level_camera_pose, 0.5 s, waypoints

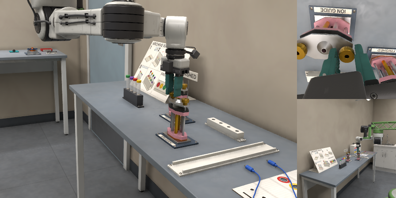R 98 279 1081, 0 100 0, -67 0 75, 28. Base. Camera 1277, 1 27 96, 100 -3 0
R524570520500600500433500575028 B500500500

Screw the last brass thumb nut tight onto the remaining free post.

R524570520500600500473500596000
